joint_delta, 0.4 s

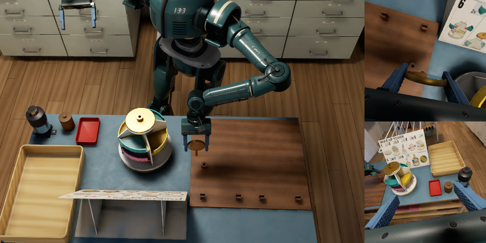R joints 80 105 -52 140 -67 49 3, 358 -260 406, 66 51 -56, 60 -80 -2, 110. L joints 94 70 -110 122 -123 75 93, 438 344 143, 34 24 -91, 56 -83 0, 68. Torso joints 487. Base. Camera 1139 787 1527, -46 -33 -82, -56 83 -2

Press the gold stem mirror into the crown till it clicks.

R499502496501499496497500 L572375556482615635614490 T502
